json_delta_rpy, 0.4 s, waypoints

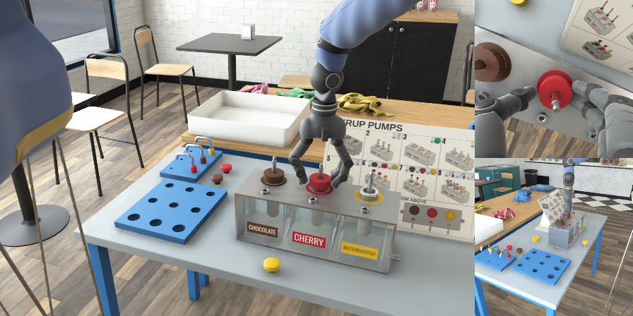R 524 -603 183, -1 0 -100, 19 -98 0, 58, tips 0 -41 176, 15 39 178, -15 40 178. Base. Camera -485 -648 727, 87 23 -44, 24 -97 -2

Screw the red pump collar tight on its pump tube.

{"arm": {"position": {"x": 0.0, "y": 0.3, "z": -0.1}, "rotation": {"roll": 0.1, "pitch": 0.0, "yaw": -0.3}, "grip": 0.34, "thumb": {"thumb_x": 0.0, "thumb_y": 5.0, "thumb_z": 0.0}, "index": {"index_x": 0.0, "index_y": -4.0, "index_z": 0.0}, "middle": {"middle_x": 0.0, "middle_y": -4.0, "middle_z": 0.0}}}
